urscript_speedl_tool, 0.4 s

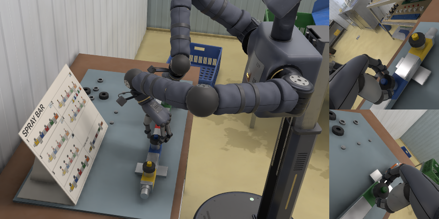R 62 959 1485, 0 100 0, -22 0 98, 34, tips 15 22 124, 24 71 125, 6 71 126, -10 42 56, -22 42 51. L 23 958 1201, 0 100 1, -84 0 54, 34, tips 16 -19 124, 24 -68 125, 6 -69 125, -10 -43 56, -22 -42 51. Camera 1063, 3 57 82, 100 -5 0

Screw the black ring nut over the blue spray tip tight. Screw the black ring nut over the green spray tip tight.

speedl(in_tool([0.002, 0.000, -0.001, 0.00, 0.00, -0.07]), a=5) # right
rq_move(150) # right
set_thumb([-0.007, -0.058, 0.012]) # right
set_index([0.004, 0.035, 0.006]) # right
set_middle([0.000, 0.033, 0.009]) # right
set_ring([0.000, 0.000, 0.000]) # right
set_little([0.000, 0.000, 0.000]) # right
speedl(in_tool([0.000, 0.000, 0.000, 0.00, 0.01, -0.07]), a=5) # left
rq_move(150) # left
set_thumb([0.004, 0.060, 0.012]) # left
set_index([0.005, -0.033, 0.007]) # left
set_middle([0.000, -0.032, 0.009]) # left
set_ring([0.000, 0.000, 0.000]) # left
set_little([0.000, 0.000, 0.000]) # left
